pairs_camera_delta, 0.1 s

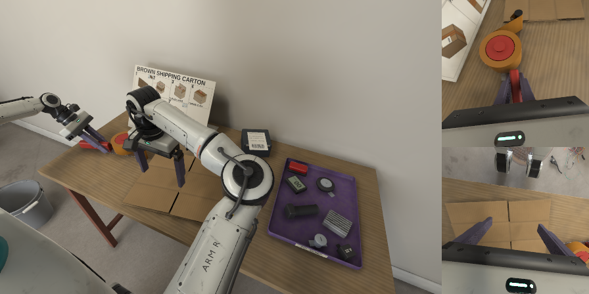R -183 87 648, -3 74 67, -91 -30 29, 128. L -502 3 907, 55 65 53, -8 67 -74, 22. Base. Camera 642, 3 -74 -67

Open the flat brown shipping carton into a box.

R: position x=+0 y=+0 z=+0 | L: position x=+0 y=-10 z=-9 rotation rx=+0.5 ry=+0.3 rz=+0.4 grip=-22 | base forward=+0 left=+0 turn_left=+0.0
